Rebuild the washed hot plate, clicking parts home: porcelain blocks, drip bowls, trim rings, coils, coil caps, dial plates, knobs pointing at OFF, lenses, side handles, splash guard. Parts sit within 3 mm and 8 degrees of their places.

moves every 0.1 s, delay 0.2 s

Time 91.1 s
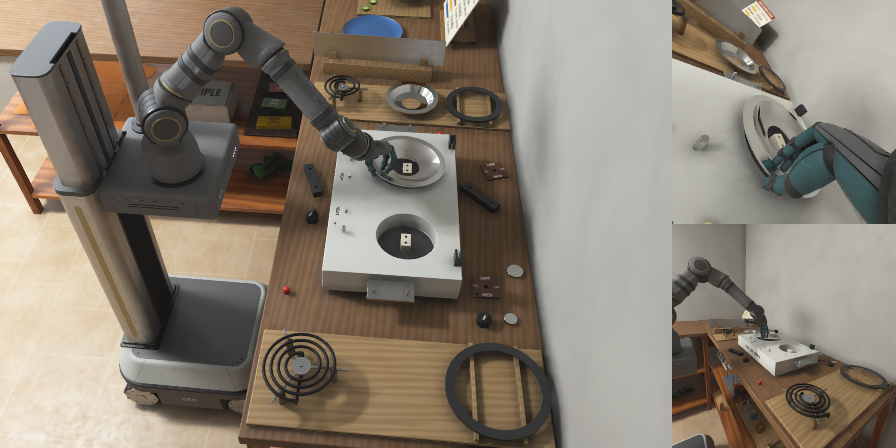C548 R527760531510599506586489549016t513521606i517548606m503551606e444672543

hold
R500502500
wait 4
Rt501510498i500496499m500496499
Rt500501500i500499500m500499500
Rt500499500i500501500m500501500
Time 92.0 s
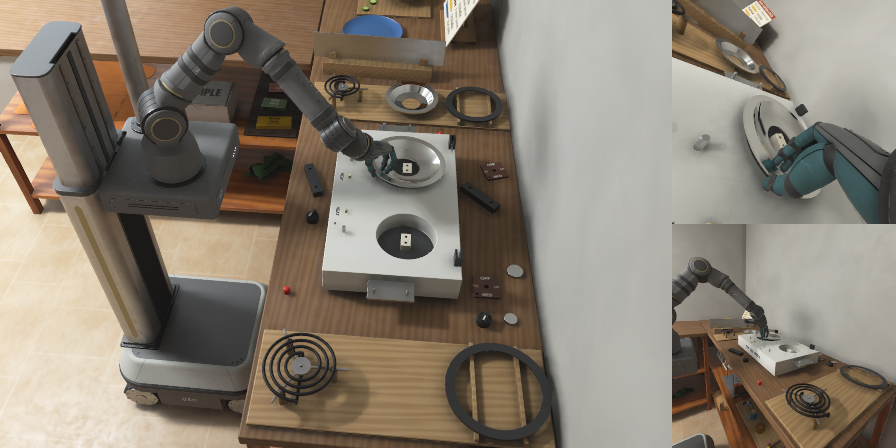C548 R527760531510599506586488549016t513521606i517548606m503551606e444673543

Rt500498500i500501500m500502500
Rt500498500i500502500m500503500
Rt500497500i500502500m500503500
Rt500494499i500511499m500507500
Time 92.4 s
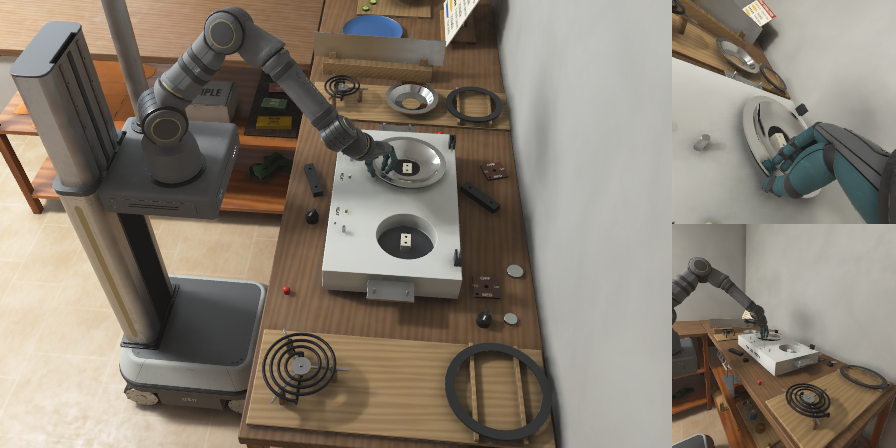C548 R527760531509599506586489549019t513519606i518550606m503552606e444673543

Rt500489498i500515499m500512499
Rt500489498
Rt500491498
Rt500499500
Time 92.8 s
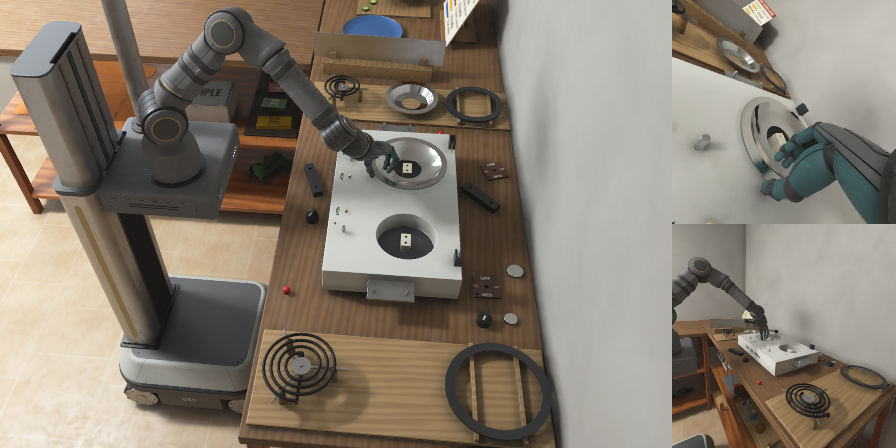C548 R527760531509599505586490549036t513513605i518561605m503561605e444673543

Rt500504500
R499498499t500505501m501500500
R497495498499500501500
R496489497499500502500
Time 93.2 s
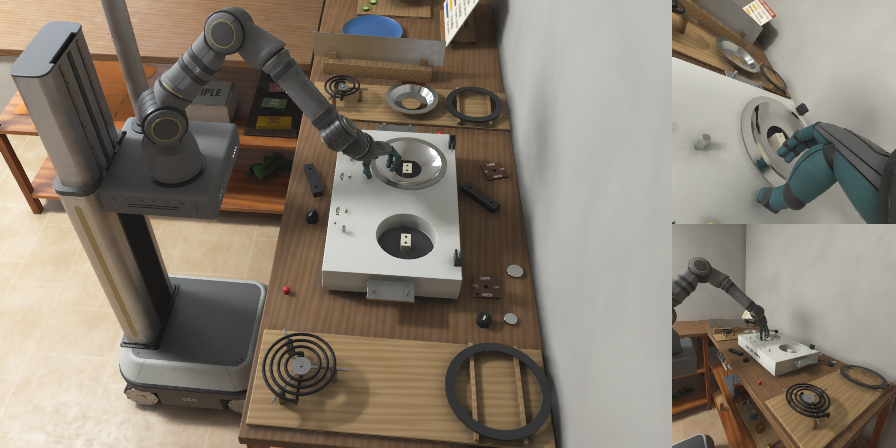C548 R527760531509599505586490549044t513509604i518565605m503566605e444673543

R496481497498500503500t500501500
R498475498
R499474499498500503500
R500479499
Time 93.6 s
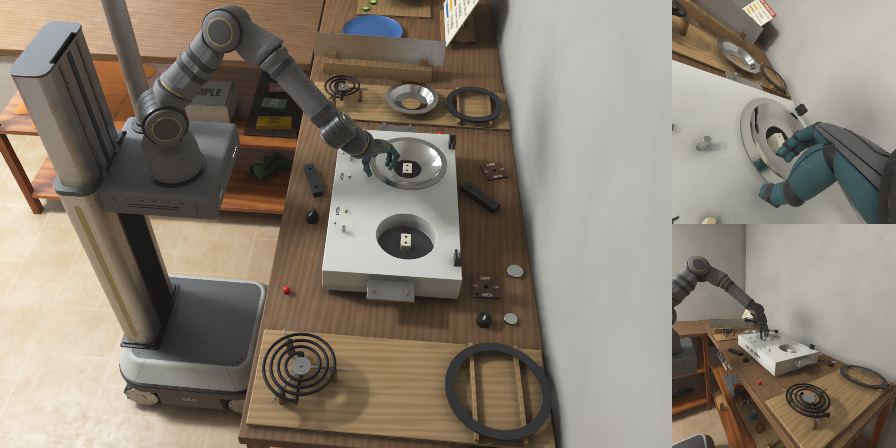C548 R526757530507600504587492549041t513513604i518565605m504566605e441671543

R500486499
hold
hold
hold
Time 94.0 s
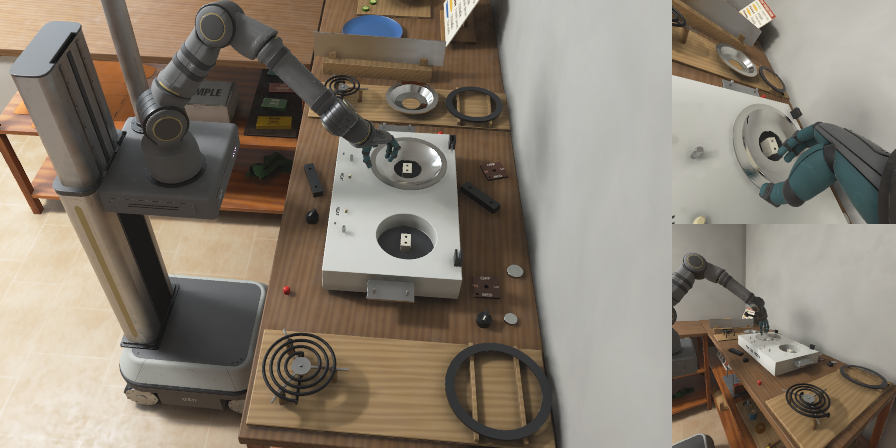C548 R525750530505600503587494549040t513513604i518565605m504566605e439669544

hold
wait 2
R510502498501500499500
R519505497502500497500
R531507496503500495500
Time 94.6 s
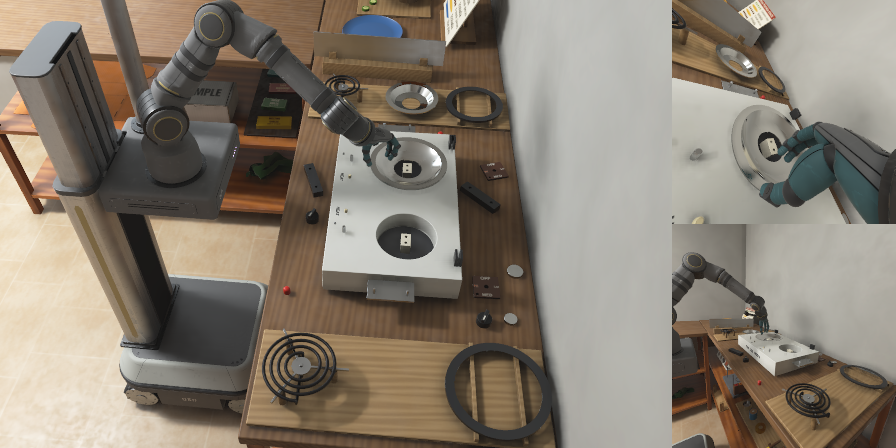C548 R525750530505600503587495549040t513513604i518565605m504566605e440669544

R538509495504500493500
R542510494504500492500
R543510495505500492500
R540512495505500492500
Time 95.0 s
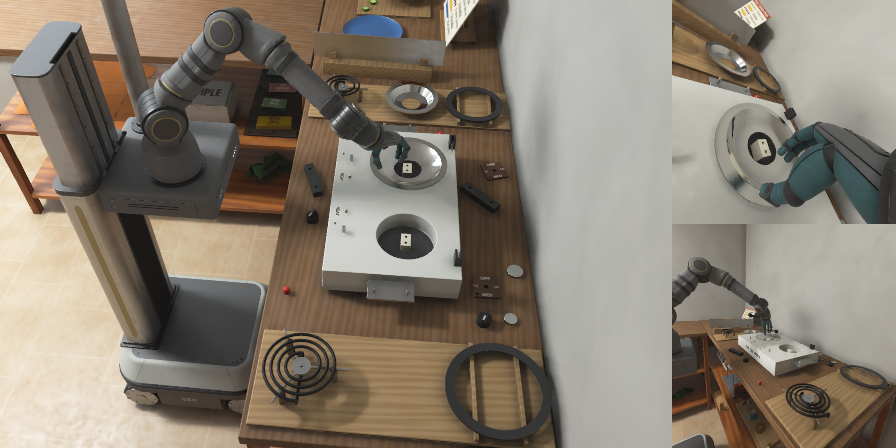C548 R535752529510599506586489549040t513513604i518565605m504566605e447676542

R534513495504500493500
R524516497
R514516497
R506514497
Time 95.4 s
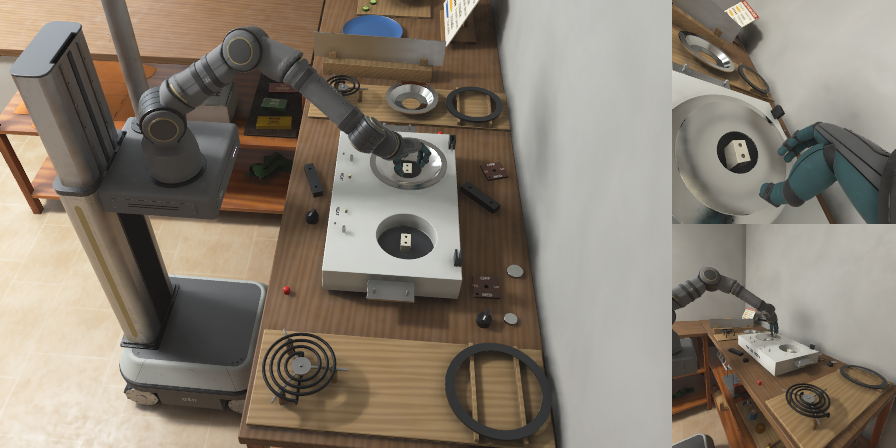C548 R547756528517598510585480549040t513513604i518565605m504566605e455684538

R502509496
R500505495
R500502495
R500498497
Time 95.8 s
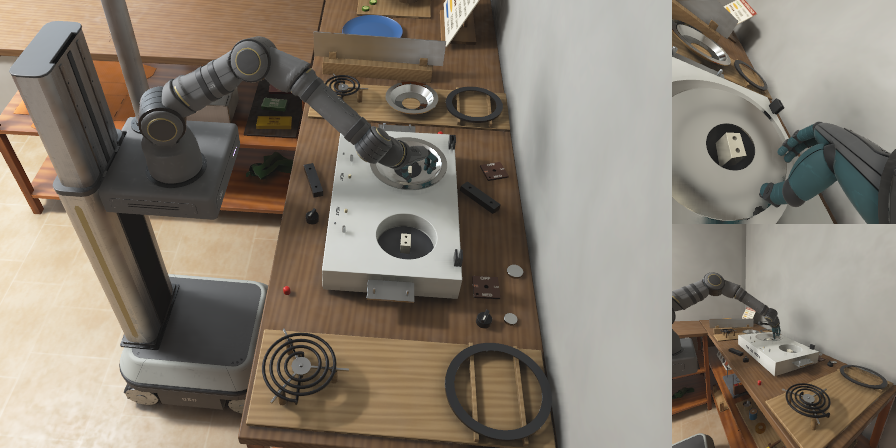C548 R549760527519598511585479549040t513513604i518565605m504566605e456687537

R499493500t499500500
R496485502
R490478503
R479477503
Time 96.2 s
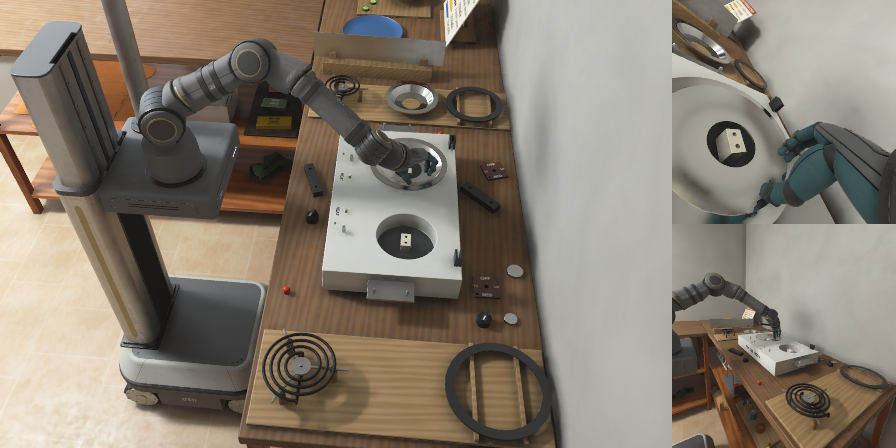C548 R549760526519598511585478549040t513513604i518565605m504566605e456687537

R470478502
R469483502
R473487502
R482493501
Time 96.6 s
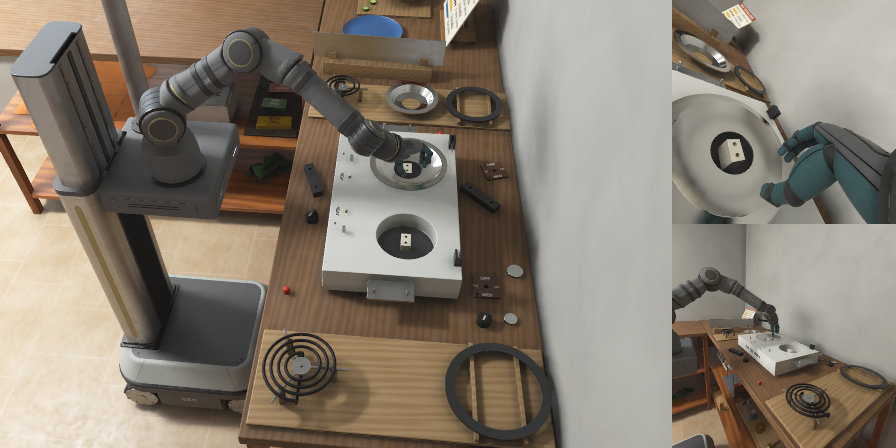C548 R543753527519598511585478548040t512513604i518565605m504566605e450678539

R490496500
hold
hold
hold
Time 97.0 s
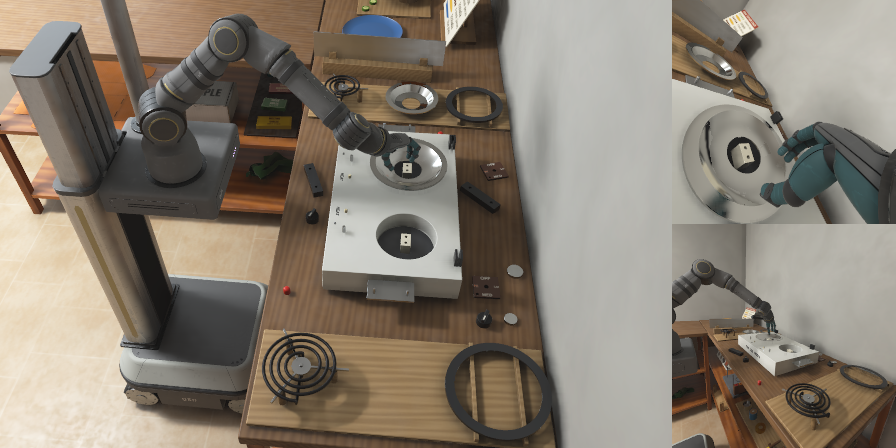C548 R537750528519598511585478548040t512513604i518565605m504566605e446674539

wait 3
R500499500
hold
hold
R500489499
R500478499
R500464499
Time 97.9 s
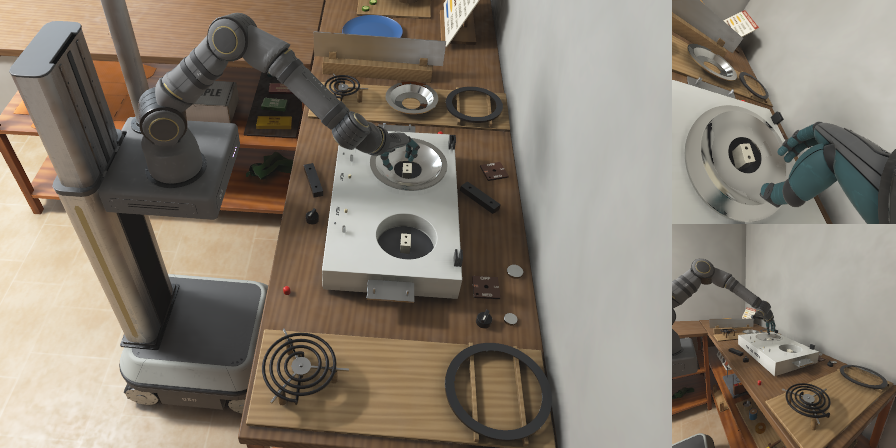C548 R537750528519598511585478549040t512513604i518565605m504566605e446674539

R500456500
R500458499
R500466499
R500478499
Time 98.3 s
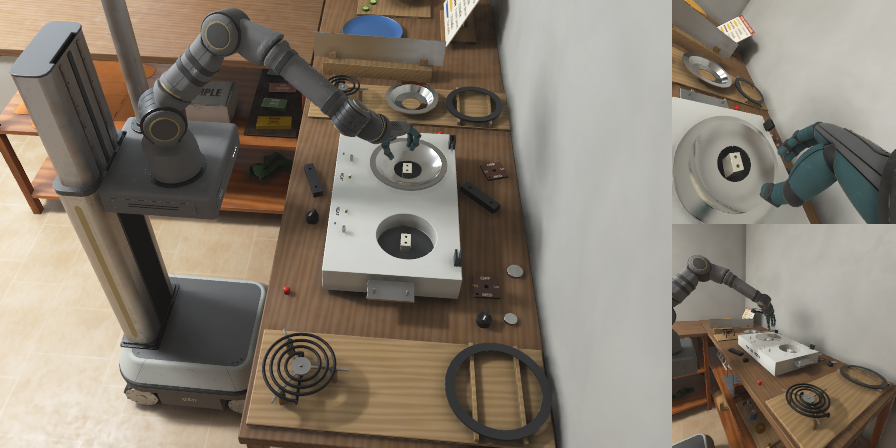C548 R537740528519598511585478549040t512513604i518565605m504566605e443671539

hold
hold
hold
R500499500
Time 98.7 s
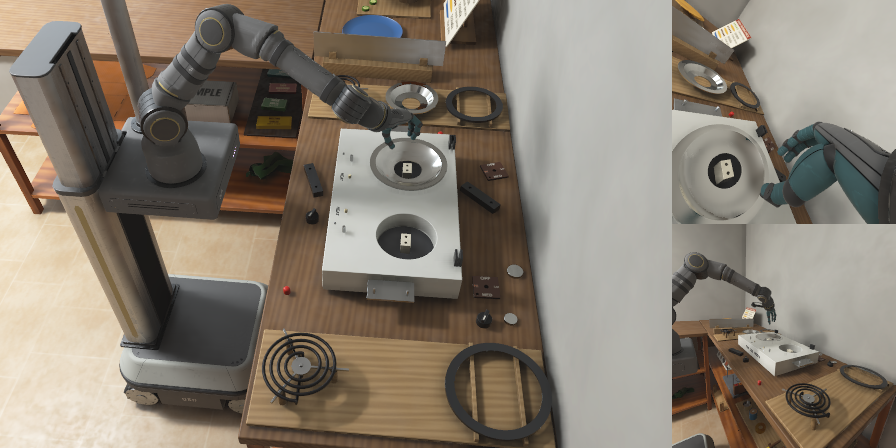C548 R537733528519598511585478549040t512513604i518565605m504566605e441669539

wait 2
R502499501500500499500
R508496503500500495500
R516492507499499491500
R526487512498499485500e504503505
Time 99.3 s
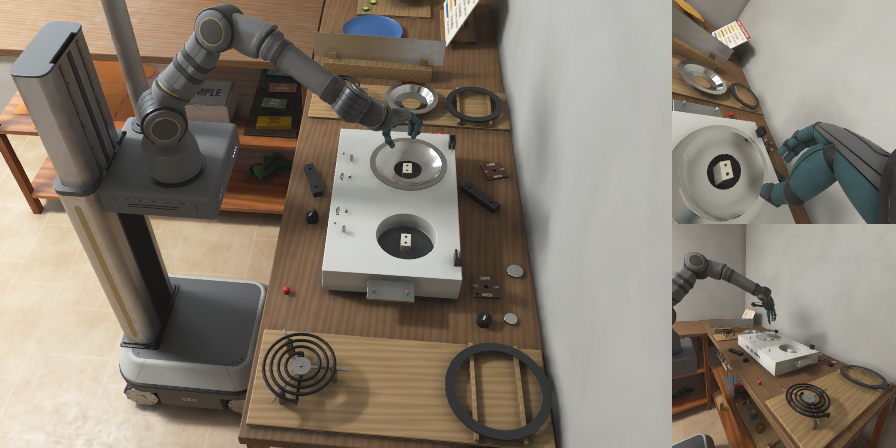C548 R538732528520597511584477549040t512513604i518565605m504566605e440669539

R534481516497499480500e505504506
R541476520495501475500e505505506
R546472522494503472500
R547470523493506471500
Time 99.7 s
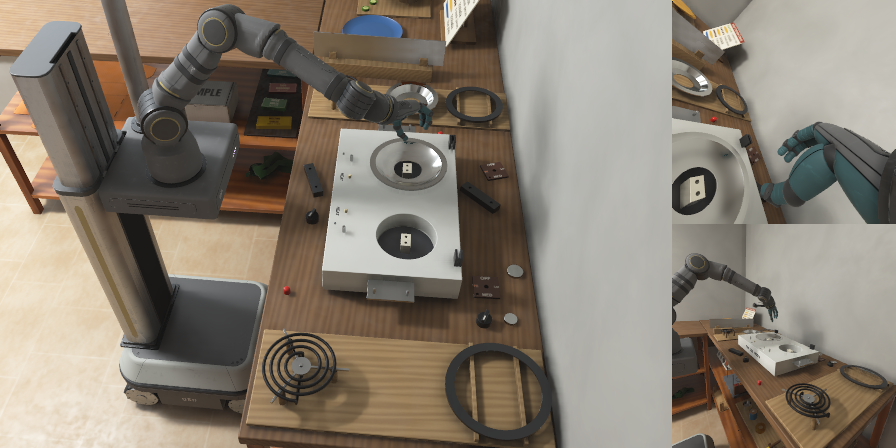C548 R548727532538592508578464550040t512513604i518565605m504566605e442670541

R546469521493510472500
R543473520492513476500e507508507
R537480519492516482500e508508507
R530491519493518489500e508508506
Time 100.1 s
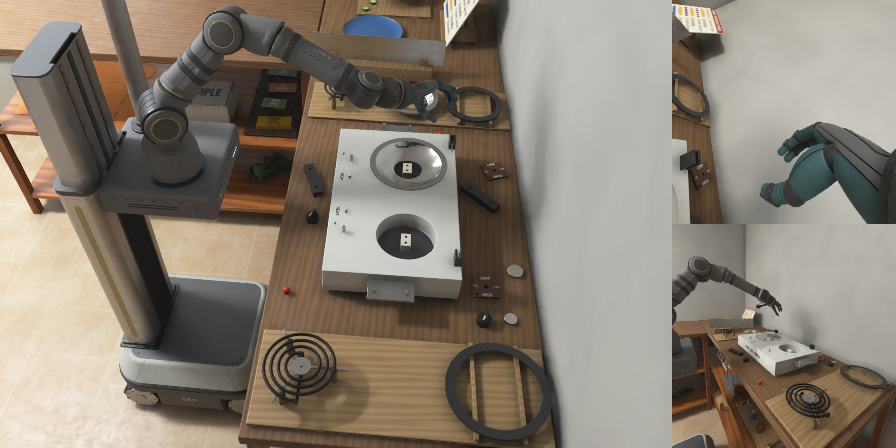C548 R563717539563577497569445548040t512513604i518565605m504566605e444673543

R520504522494518498500e508509508
R511517528496515507500e507510509
R500529539498509516500
R491537551500502522500e507510510
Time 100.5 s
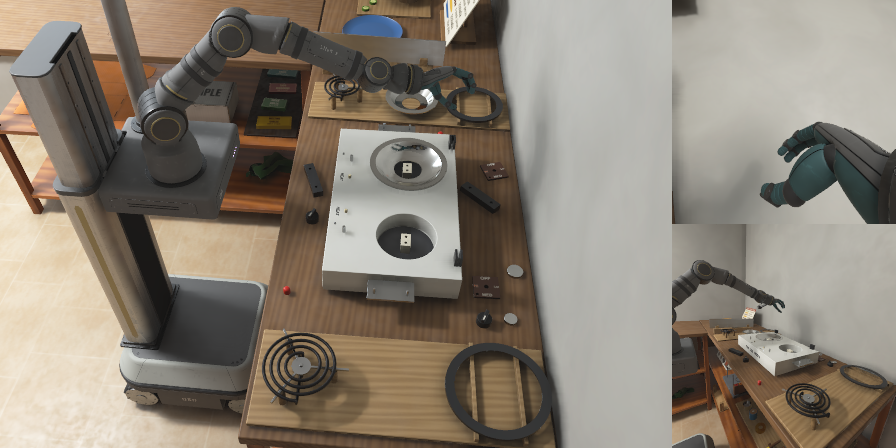C548 R572716545567572480573443539040t512513604i518565605m504566605e446675545

R482541563502494526500e506510510
R474540574504486528500e506510509
R467535584507479527500e505509508
R463526588510473524500e505509507
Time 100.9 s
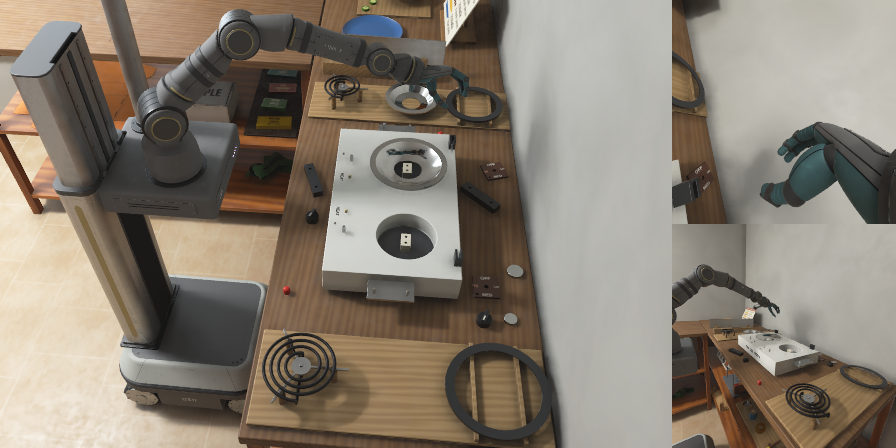C548 R567729562547586481584463539040t512513604i518565605m504566605e448679548

R461515587512470520500e504508506
R461505582513469515500e504507505
R463497574514471511500e503506504
R467492563514474507500e503505503
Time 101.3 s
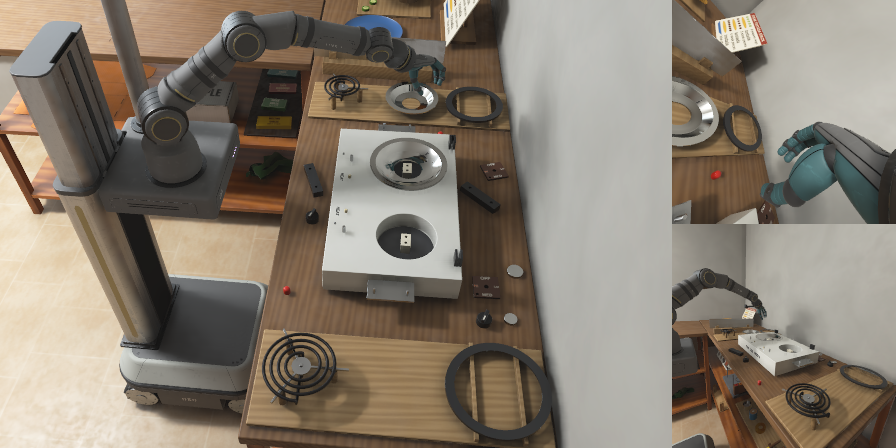C548 R555736590528596501577477560040t512513604i518565605m504566605e450681551

R473490550512479504500e503504502
R481490535510484502500e502503501
R488492521507490501500
hold
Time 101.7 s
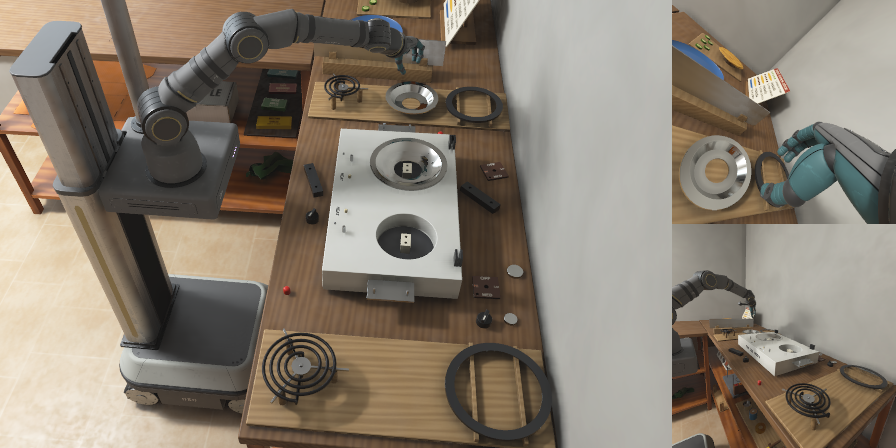C548 R546734607520596518563473573040t512513604i518565605m504566605e450682552

R497497504
hold
hold
hold
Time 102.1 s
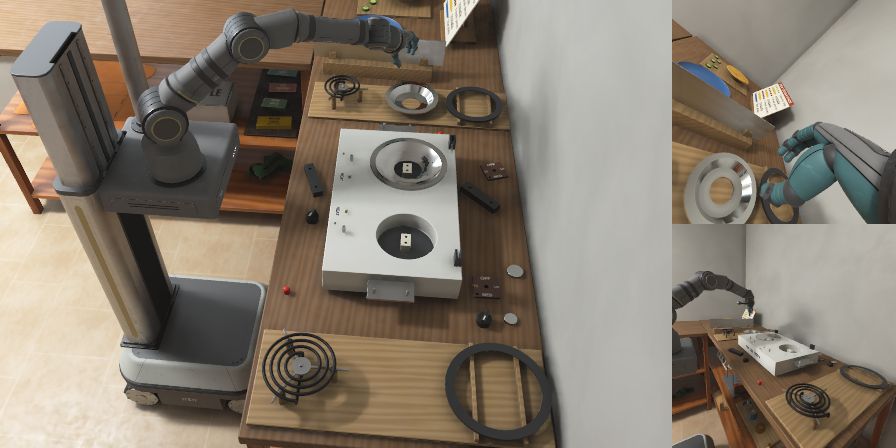C548 R544733612518596523558470576040t512513604i518565605m504566605e450682552

R500511498
R500524498
R501544498500499500500
R500560499
R500569498
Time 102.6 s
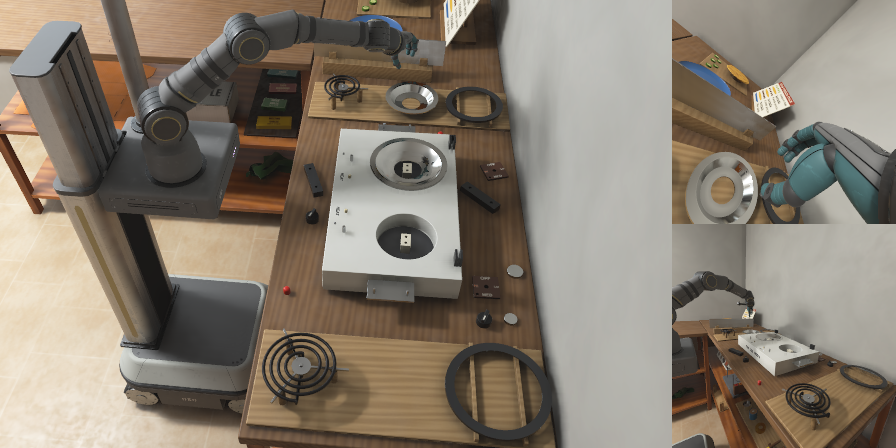C548 R544737612518596524558470576040t512513604i518565605m504566605e452684551

R500569498
R500557498
R500542498
R499525499
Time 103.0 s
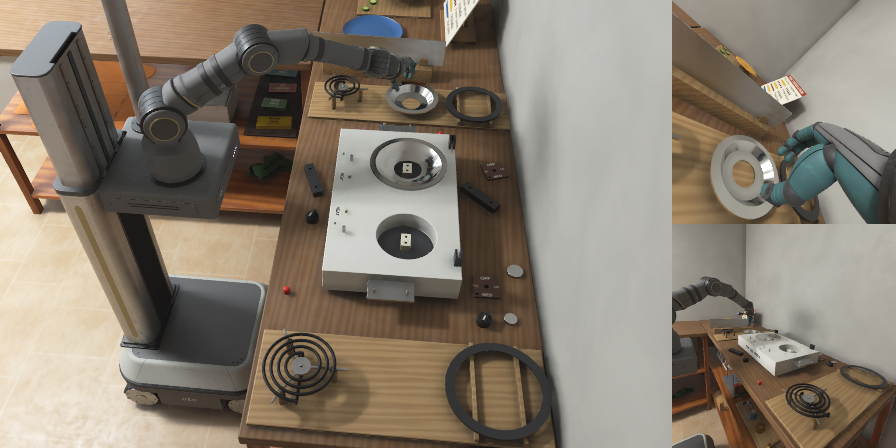C548 R544757611518596524558470576040t512513604i518565605m504566605e457692549

hold
hold
hold
hold
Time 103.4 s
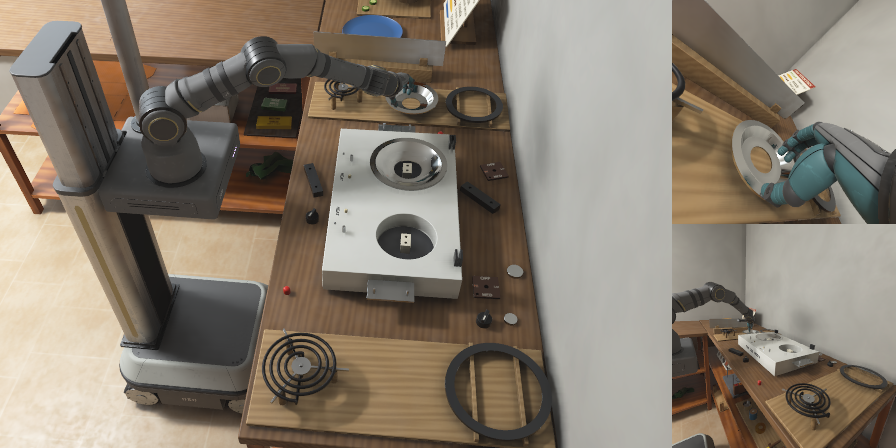C548 R544766611518596524558470576040t512513604i518565605m504566605e459695548

hold
R500507499
R499515500500501500500
R499520500
R499521500
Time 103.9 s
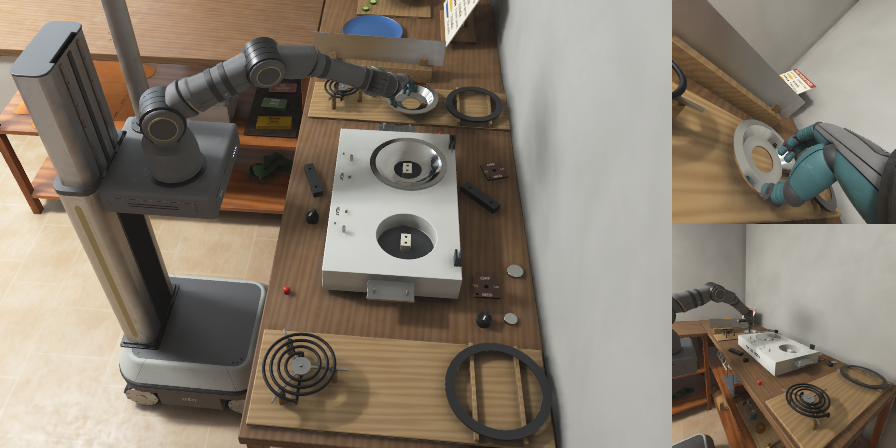C548 R544767611518596524558470576040t512513604i518565605m504566605e460696548

R500520499
R500518499
R500512500
hold
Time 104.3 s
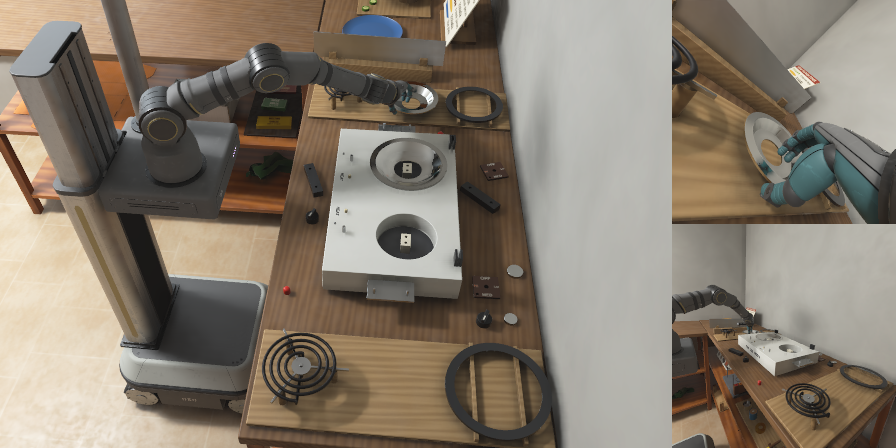C548 R544773612518596523558471576040t512513604i518565605m504566605e461699547

hold
hold
hold
Rt500503500i500497500m500498500
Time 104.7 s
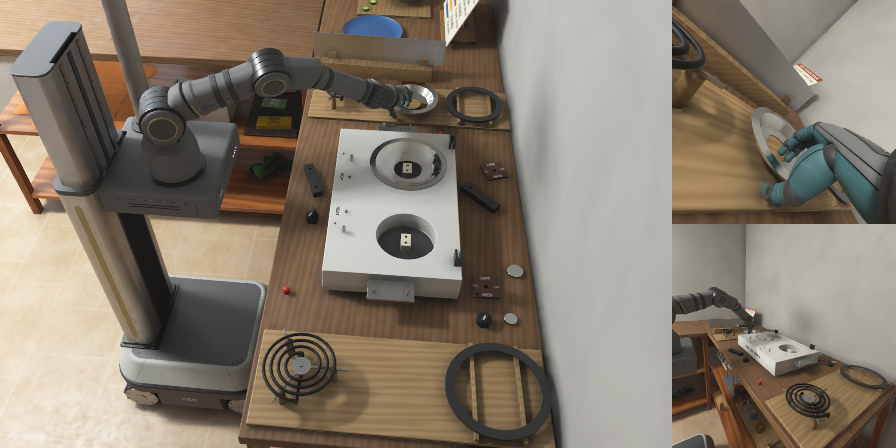C548 R544776612518596523558470576040t512513604i518565605m504566605e462701547

Rt500505500i500495500m500495500
hold
Rt500504500i500495500m500495500
Rt500504500i500495500m500496500
Rm500496500
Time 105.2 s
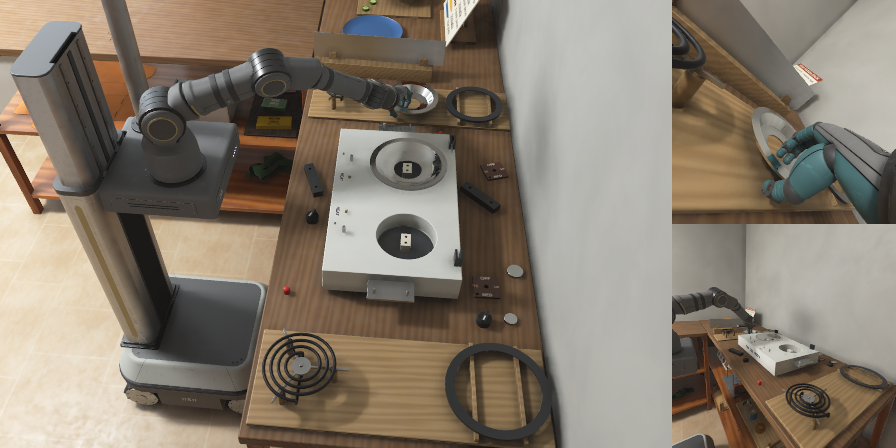C548 R544776612518596523558470576032t513517604i518561605m504561605e462701547

Rt500504500i500495500m500496500
Rt500504500i500495500m500496500
Rt500504500i500495500m500496500
Rt500504500i500495500m500496500
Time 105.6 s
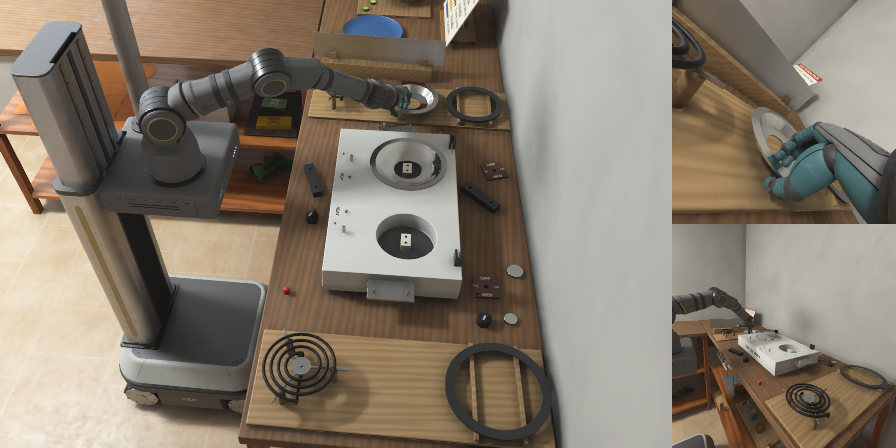C548 R544776612518596523558470576021t513522604i518555605m504556605e462701547

Rt500504500i500495500m500496500
Rt500504500i500497500m500495500
Rt500499500i500501500m500495500
Rt500499500m500498500
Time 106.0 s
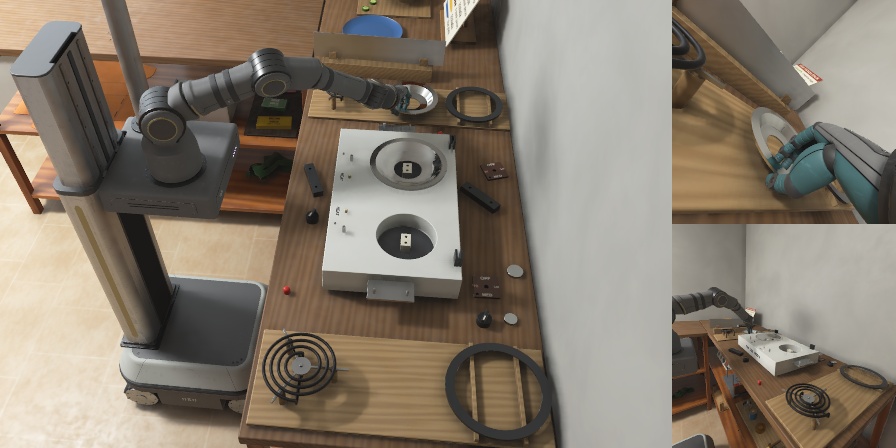C548 R544776612518596524558470576014t513525605i518551606m504552605e462701547

Rt501510498i500493498m500498499
Rt502520493i499487495m500496497
R500499499
R500493499t501517494i499489496m500495498
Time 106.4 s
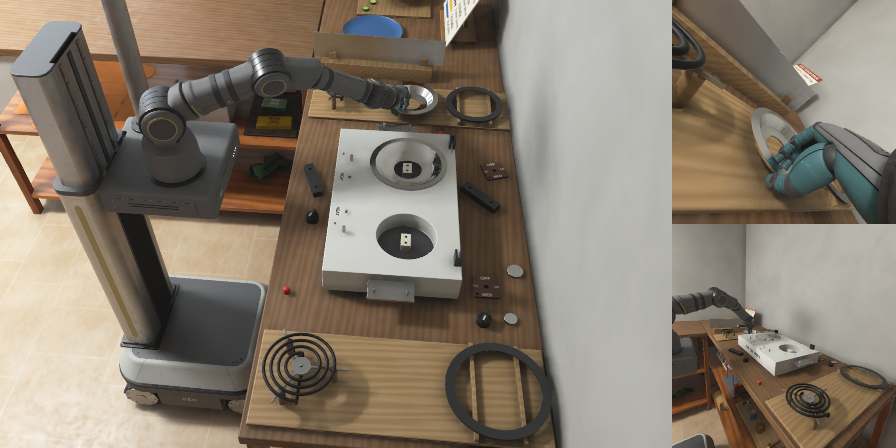C548 R544776612518596524558470576011t513527604i518549605m504550605e462701547

R500487500499500500500t501516494i500487495m500494497
R501481500t501518493i500485494m500492497
R501476502t502518493i499484494
R502471503501500499500i498485493
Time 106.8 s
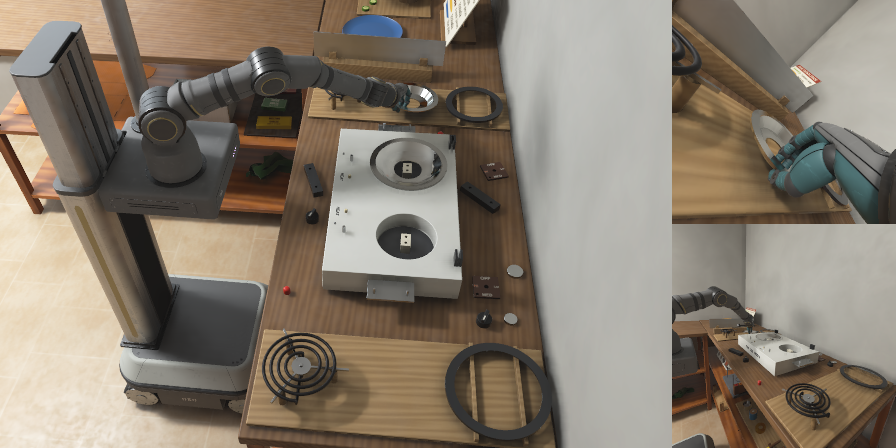C548 R544773612518595524558470576005t513531603i518548605m504549604e461699547

R503467505504500497500t501515494
R504462504507500495500t501513495i500485493m500494497e495485493
R504458503509500493500
R502451497508500494500
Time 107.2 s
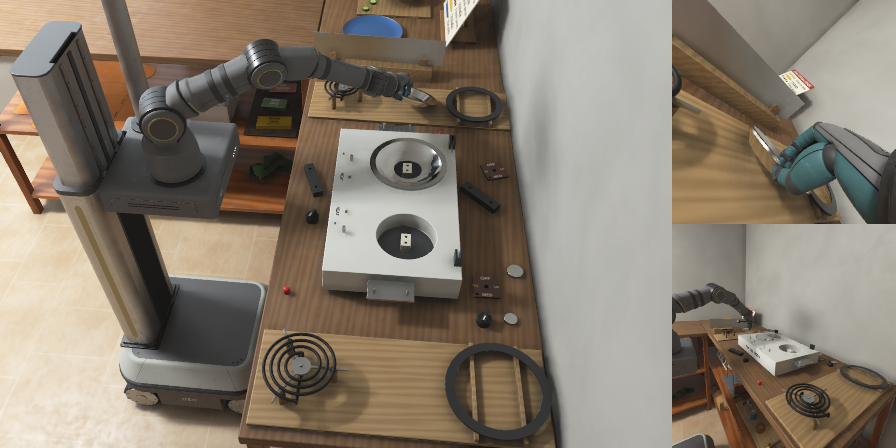C548 R545763613521594526557466575000t512535602i514546604m504546603e459695547

R500446488t502513495i503485494
R497448473503501498500
R495455458502503499500
R493466446501507499500
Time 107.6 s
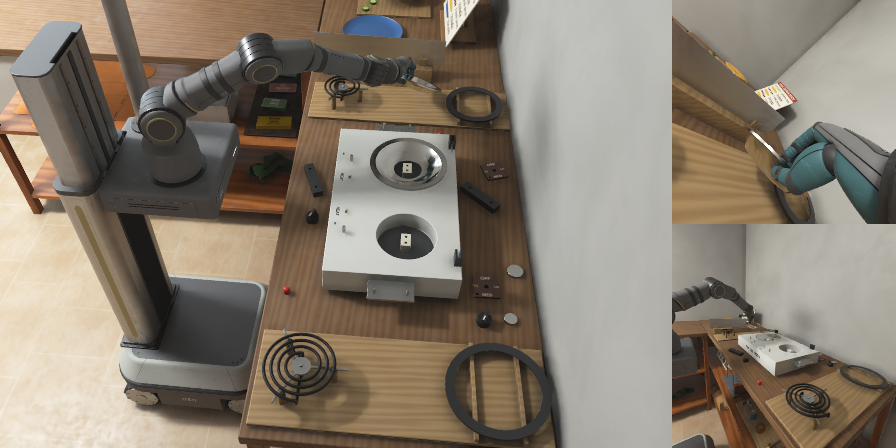C548 R546748611526591533556459572000t512535602i514545604m503546603e456687543

R492476438500510500500
R492485435500512500500t501513494i503484492
R491490433500512500500
R491495432500511500500e477479472
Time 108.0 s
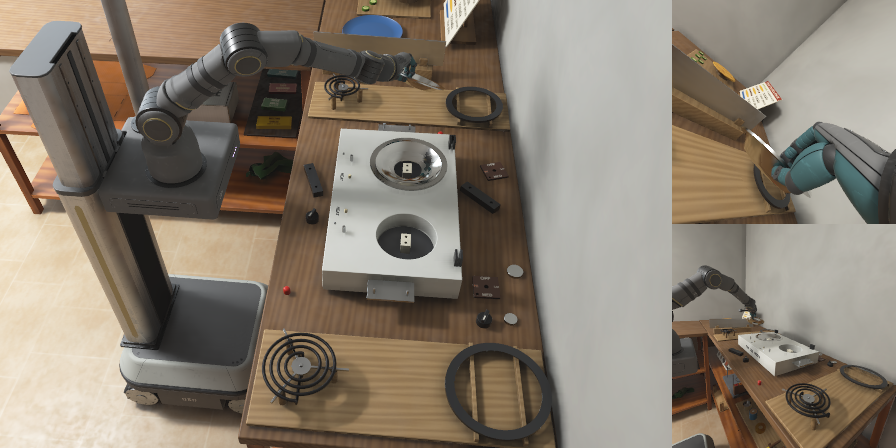C548 R544739594529590531561457566000t512535602i514545604m503546603e449677533

R491497431500511500500e477482476
R492499431500510500500
R492499431500510500500
R492500431500510500500
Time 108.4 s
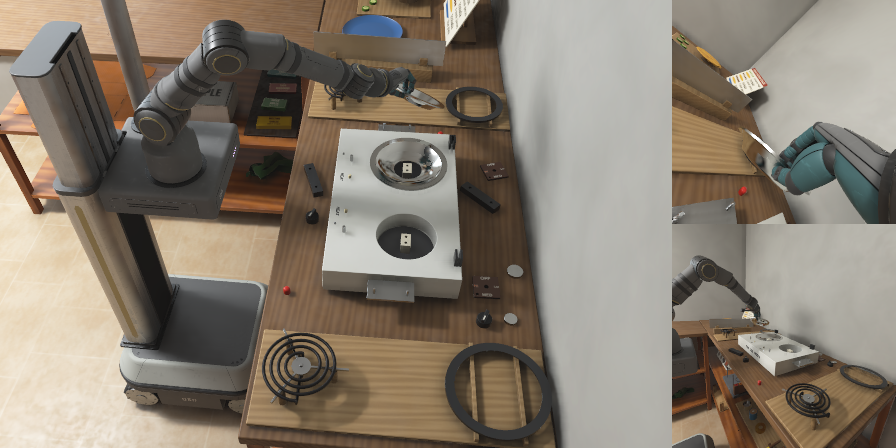C548 R541738573533590527569457559000t512535602i515545604m503546603e442671524

R492500432500510500500
R492500432500510500500
R492499432500510500500
R492499432500510500500
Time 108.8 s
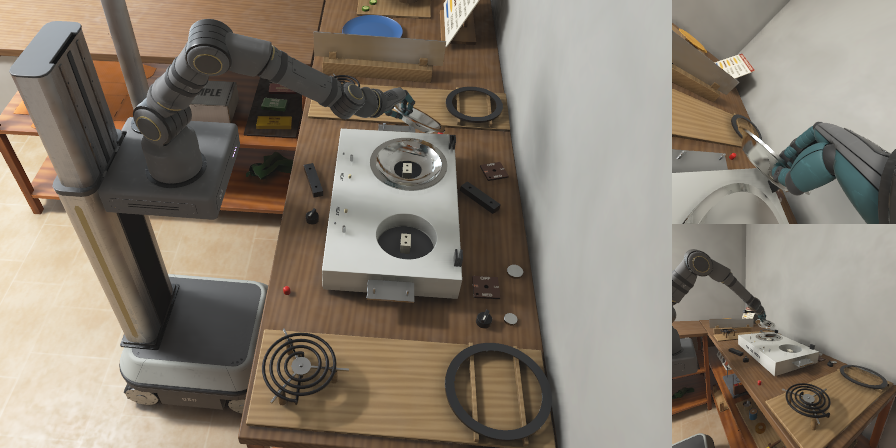C548 R539738551536590524575457551000t512535602i515545604m503546603e436668519

R492499431500511501500
R492500432500511500500
R492500431500510500500t500512495
R492500432500510500500
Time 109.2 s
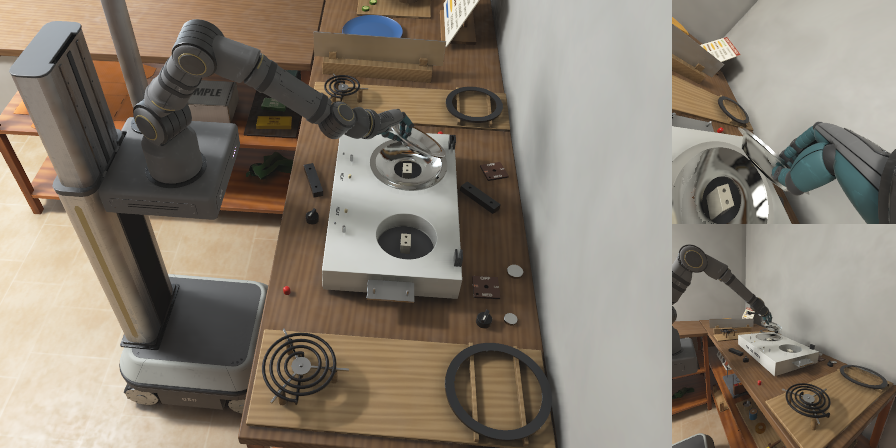C548 R536737530538590519580457542000t512535602i515545604m503546603e432666515

R492499431500510500500
R492499432500510500500
R492499432500510500500
R492500433500510500500
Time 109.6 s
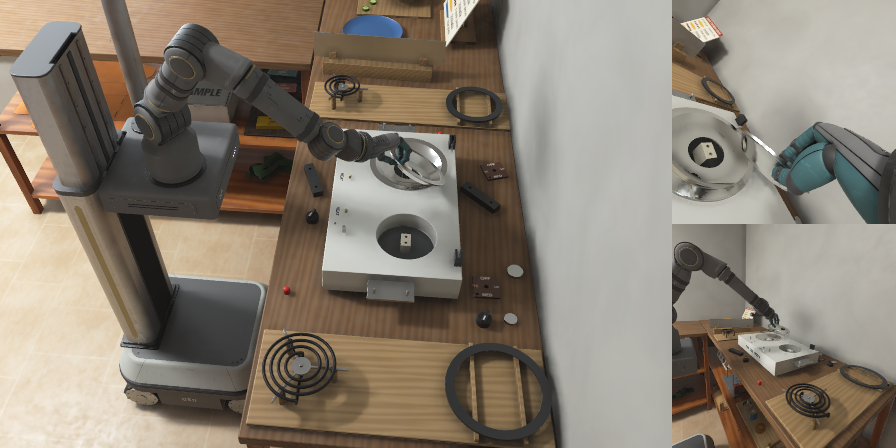C548 R534737509540590515584457533000t511535602i515545604m503546603e430667511

R493501435500510500500
R493504441500510500500
R494507450500509500500
R496512464
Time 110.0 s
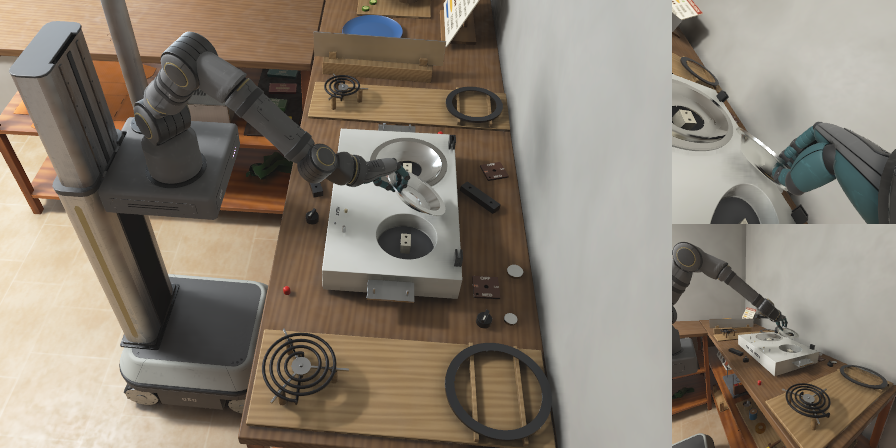C548 R532738489541590511587457524000t511535602i515545604m503546603e430669506

R498514477i501483491
R499511488
R500507495i501484492
Ri499487493m500494497
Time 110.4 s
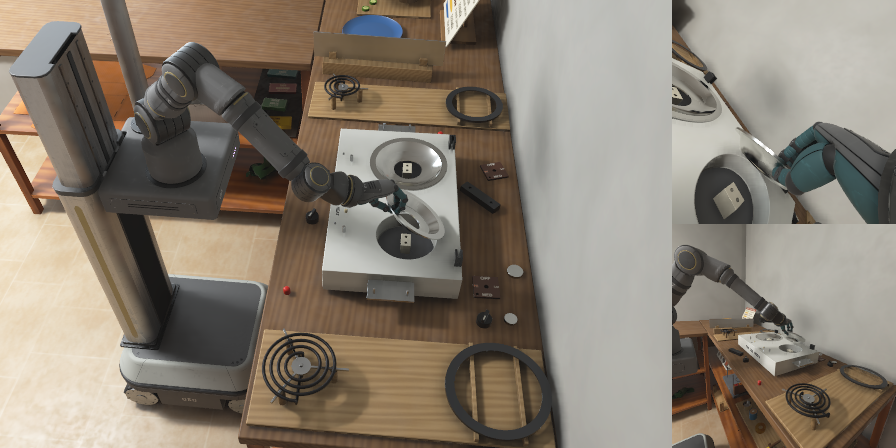C548 R531741479542590509588457520000t511535602i517544604m503547603e431671503

Rt502513495i499489494
Rt503513495i500488494
hold
R500500500t504512496i496494497
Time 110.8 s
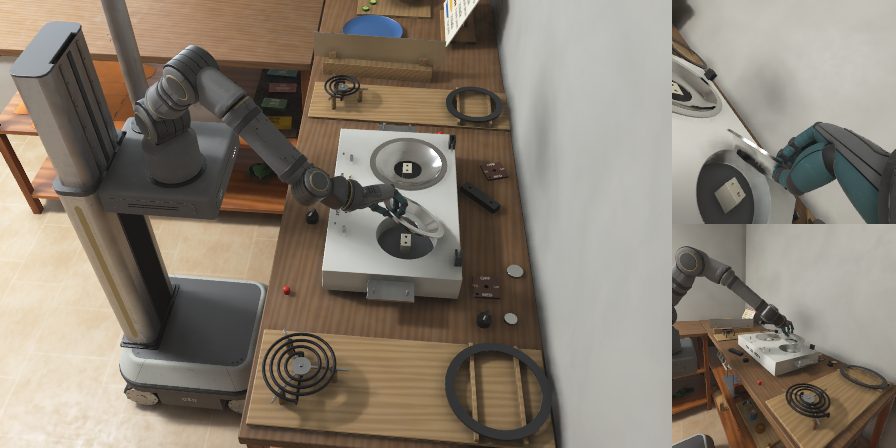C548 R531742479542590509588457519000t510534602i521542603m503547604e431672502

R500506500t504509497i495499499m501494497
R500513500t504507498m501495498
R500519500499500503500t504505499i498494498
R498523500499500507500t504503500i499492497m501496499
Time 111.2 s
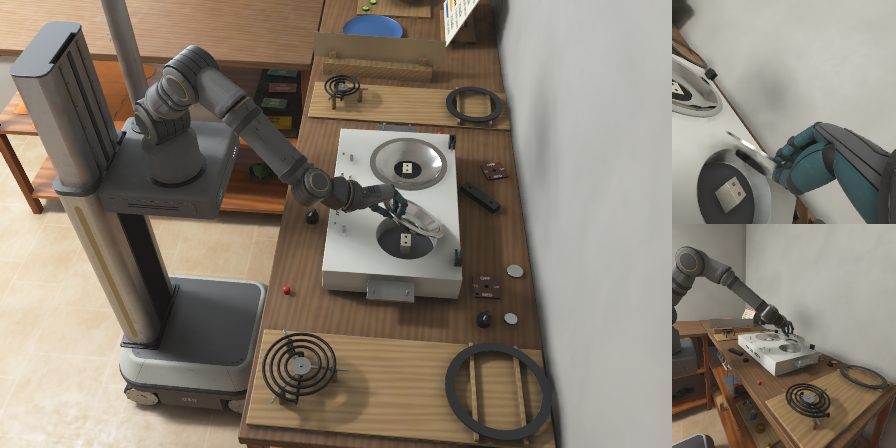C548 R531744479542590509588457520000t510534602i518545604m503547604e432672502

R495524500497500512500t503505499
R492525499496500516500m500497499
R491524498496500518500
R490523497496500519500i500493498
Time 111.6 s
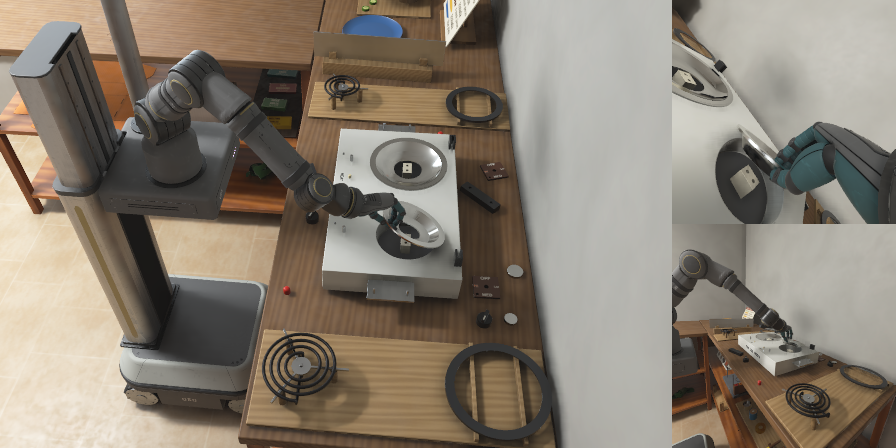C548 R529751479533594507592466521001t512531604i517544604m504546604e434674502

R491520497496500518500m500498499
R492517498496500515500
R494512499497501511500i499492497m500498499
Rt501514496i499492497
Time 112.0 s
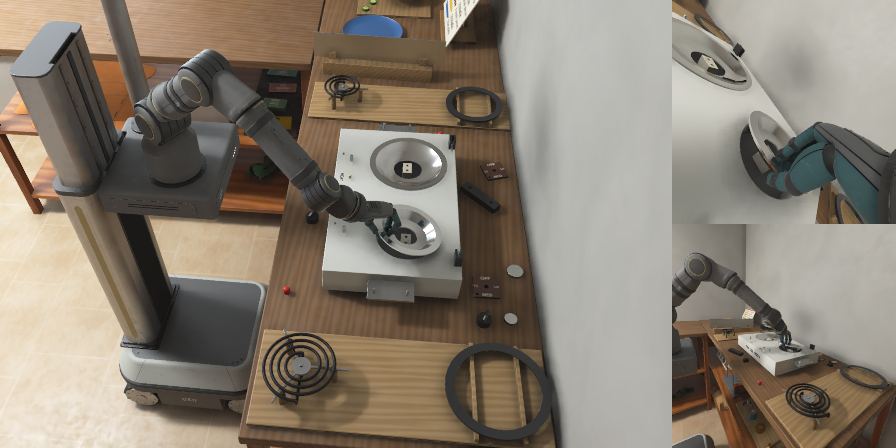C548 R526758478515599504596484522009t512526605i518546606m503548605e438675505

hold
hold
R500501499
hold
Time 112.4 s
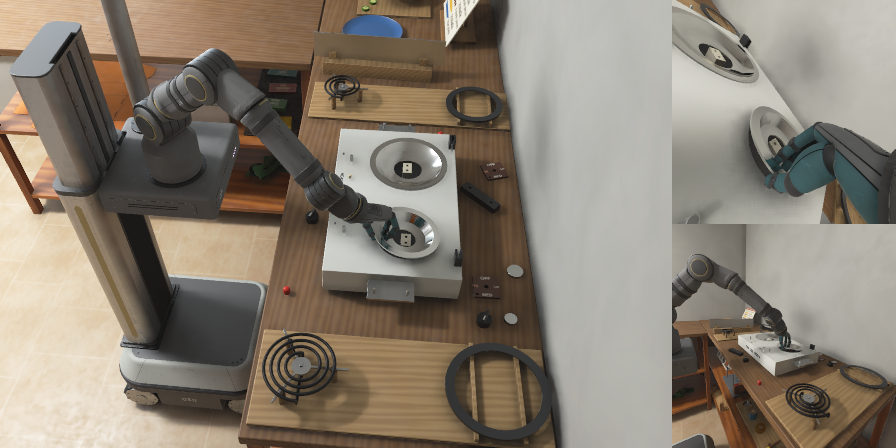C548 R525759478511599502597489521012t513524605i518547606m503549605e439676506

hold
Rt501511497i500493497m500497499
Rt500504499i500498499m500499499
Rt500499500i500501500m500501500
Rt500499500i500502500m500502500
Rt500499500i500502500m500502500
Rt500498500i500502500m500503500
